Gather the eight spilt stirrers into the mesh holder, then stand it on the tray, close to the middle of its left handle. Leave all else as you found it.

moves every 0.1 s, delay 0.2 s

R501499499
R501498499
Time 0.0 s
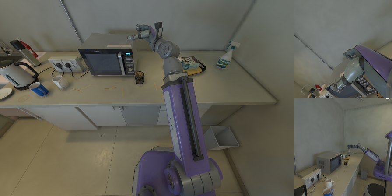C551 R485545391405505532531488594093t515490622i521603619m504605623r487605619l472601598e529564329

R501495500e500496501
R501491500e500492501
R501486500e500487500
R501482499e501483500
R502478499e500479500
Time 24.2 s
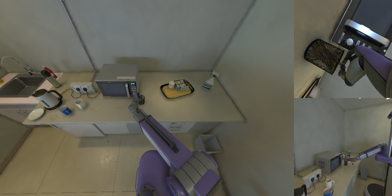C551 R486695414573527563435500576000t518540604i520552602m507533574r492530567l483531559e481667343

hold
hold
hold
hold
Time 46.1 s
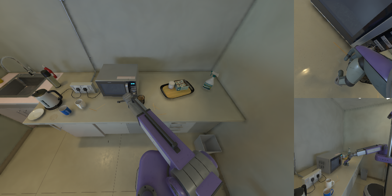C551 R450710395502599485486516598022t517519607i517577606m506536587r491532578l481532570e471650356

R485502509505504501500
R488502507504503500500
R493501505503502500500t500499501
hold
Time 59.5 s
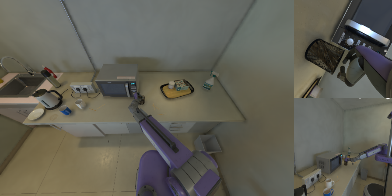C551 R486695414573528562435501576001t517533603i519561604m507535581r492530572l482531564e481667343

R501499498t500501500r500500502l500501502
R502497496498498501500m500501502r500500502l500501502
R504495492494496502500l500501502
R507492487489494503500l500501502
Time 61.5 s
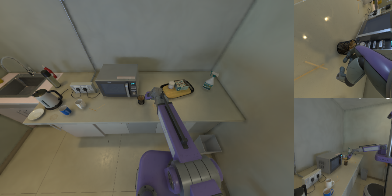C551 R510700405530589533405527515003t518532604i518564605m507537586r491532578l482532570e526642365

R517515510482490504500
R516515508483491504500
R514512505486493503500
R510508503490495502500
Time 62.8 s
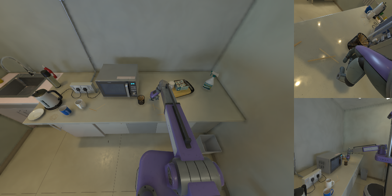C551 R519711409519598503403519487003t518532604i518564605m507537586r491532578l482532570e537651390

R495522490
R497518493
R499512497
R500508498
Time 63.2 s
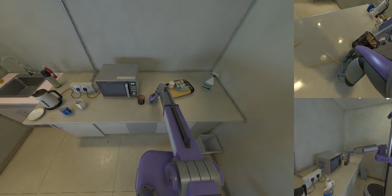C551 R517719405519598502403519487003t518532604i518564605m507537586r491532578l482532570e535658387

hold
R503505498500500500500i499505504
Ri499506505
Ri498507506
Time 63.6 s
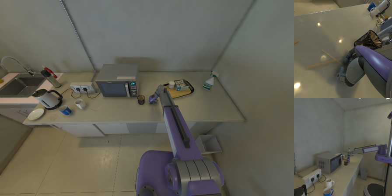C551 R516721405519598502403519488001t518532604i519560601m507537586r491532578l482532570e535659387

Ri498508507
Rt500503500i499501504
Rt500505500i500499503
hold
Rt500504500i500498503
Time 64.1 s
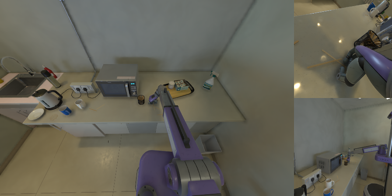C551 R516721405518598502402518488001t518533604i519560601m507537586r491532578l482532570e535659387

Rt500504501i500498503
R502503500i500498502
Rt501503501i500498502
Rt501503501i500499501
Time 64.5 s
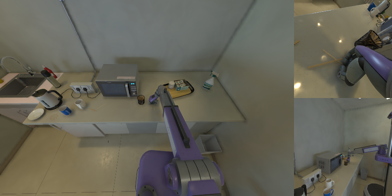C551 R516721405519598502403519488000t517537603i520555601m507537586r491532578l482532570e535660387

hold
Rt501500500
Rt500502499i500498499m500498497r500499496l501499498
Rm500498496l501499496
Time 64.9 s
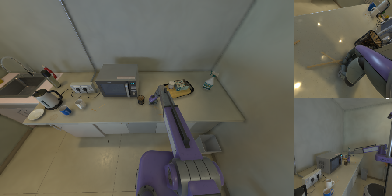C551 R516721405519598503403519488000t517539603i520553601m507537586r491532578l482532570e535660387

R500501500t500503499m500498496r500499496l502499496
R500497500m500498496r500499496l502499496
R500494504m500498496r500499496l501500496
R499493513
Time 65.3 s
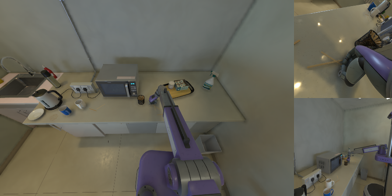C551 R516721405519598503403519488000t517539603i520552601m507535583r491531575l482531567e535660387

R498494522t501503498i501497499m500499496r500499496l501500497
R497496528m500499496r500499496l501500498
R497495528r500499496
R498492524t500504498m500500497r500500496l500500499
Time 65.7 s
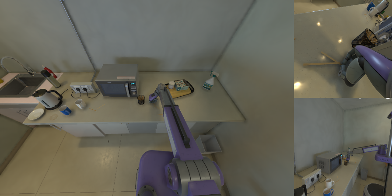C551 R515719411519598502403519488000t518539604i520552601m507533578r492529571l483531562e534658394

R499486516
R500480507
R500481501
R501488499
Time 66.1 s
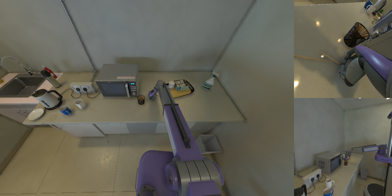C551 R514715419519598502403519488000t518539604i521552602m507533575r492529568l483531560e533654401

R501496499
hold
hold
R500496499502501500500
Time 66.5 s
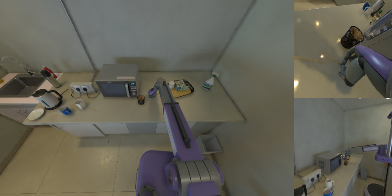C551 R514712420519598502403519488000t517539604i521552602m507533575r492529568l483531560e533652401

R500491498504502499500
R500484497508505498500
R500478497512507497500
R499472497516508497500
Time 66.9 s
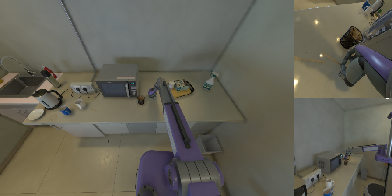C551 R514709419520598507403521492000t517539604i521551602m507533575r492529568l483531560e533649397

R499470497517509496500
R498469497518510496500
R497469497518510496500
R497470497518509496500
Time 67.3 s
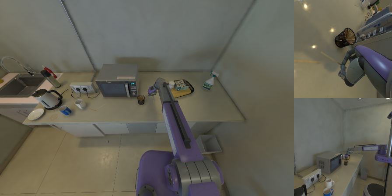C551 R514699419526594523404525507000t517539604i521551602m507533575r492529568l483531560e531641387

R496470497517509495500
R495470497517509495500
R494470497518509496500
R493471498518509496500
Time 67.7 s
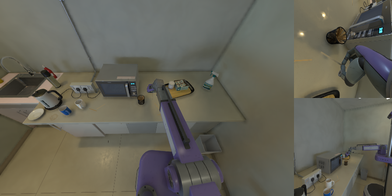C551 R513687419536584540407527526000t517539604i521551602m507533575r492529568l483531560e526633372

R491472498518510496500
R488473498518510495500
R485475497518510495500
R481480497517509495500t501505497m500500499r500500498
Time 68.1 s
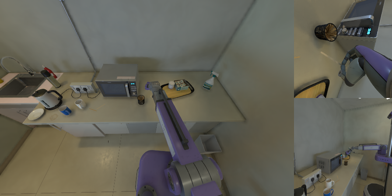C551 R510675419547571553414524544000t517539604i521551602m507533575r492529568l483531560e518629360

R477485498518509496500
R475494498518510496500
R473502498518510496500
R474511498517510495500
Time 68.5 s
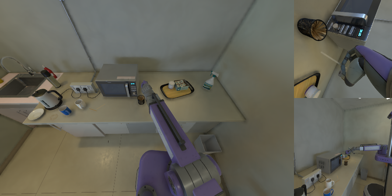C551 R501667419560551562423516562000t518539604i521552602m507533574r492529567l483531560e503631350

R477517499517509496500
R481522498516508496500
R485524497513506497500
R489527496508504498500
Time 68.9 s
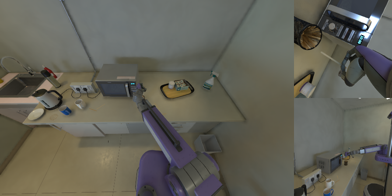C551 R491673418570534563432505573000t518539604i521552602m507533574r492529567l483531560e488645346

R494527495
R496529494501501500500
R496528493
R496527494
